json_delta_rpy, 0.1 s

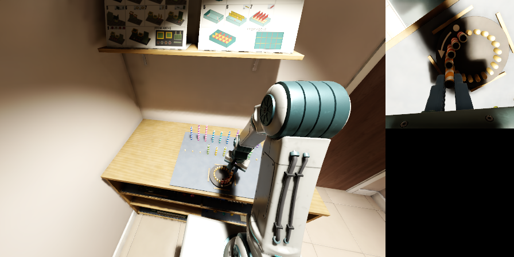R 418 25 906, 0 0 -100, 42 91 0, 12. Base. Camera 6 167 1549, 73 15 -66, 20 -98 0

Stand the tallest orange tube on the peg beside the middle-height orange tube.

{"arm": {"position": {"x": 0.1, "y": -0.1, "z": -3.0}, "grip": 0.09}}
